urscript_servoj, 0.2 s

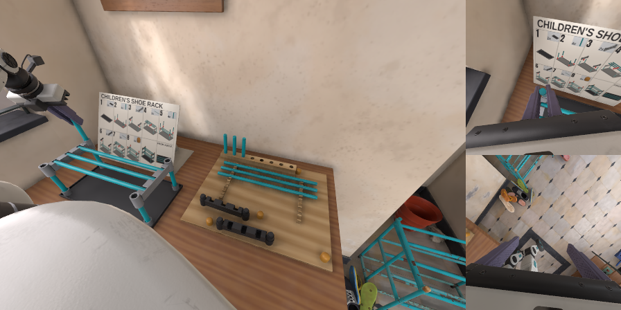R joints 30 107 -17 123 -70 93 -118, 300 -420 266, 0 0 -100, -57 -82 0, 128. L joints 126 105 -93 49 69 -80 -14, 220 891 236, 34 33 -88, 71 -71 0, 15. Torso joints 395. Base. Head 40 40. Camera 135 54 574, 59 49 -64, 64 -77 0
servoj([0.5183, 1.8677, -0.3010, 2.1520, -1.2253, 1.6180, -2.0640]) # right
rq_move(0) # right
servoj([2.1989, 1.8291, -1.6287, 0.8560, 1.2037, -1.3894, -0.2505]) # left
rq_move(225) # left
set_torso([0.395])
set_base([0.000, 0.000, 0.0000])
set_head([0.6985, 0.6962])

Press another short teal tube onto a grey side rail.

servoj([0.5152, 1.8657, -0.2948, 2.1507, -1.2250, 1.6216, -2.0626]) # right
servoj([2.2470, 1.8414, -1.6863, 0.8593, 1.2037, -1.3690, -0.2527]) # left
rq_move(255) # left
set_head([0.6964, 0.6964])
